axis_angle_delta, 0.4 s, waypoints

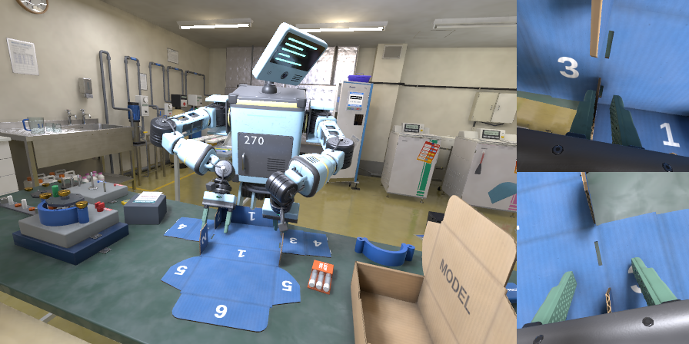R 502 -110 19, 50 -2 -87, 1 -100 3, 69. L 481 116 42, -49 3 -87, -8 -100 1, 20. Base. Camera 1256 126 449, -96 -12 -27, -14 99 6

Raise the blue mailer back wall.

right position: 0.1 -0.1 -0.8; rotation: -0.73 -0.65 -0.19 0.7; gripper: 7.0
left position: 5.1 0.5 5.8; rotation: 0.01 -0.96 0.29 14.4; gripper: 3.0
base: 0.0 0.0 0.0
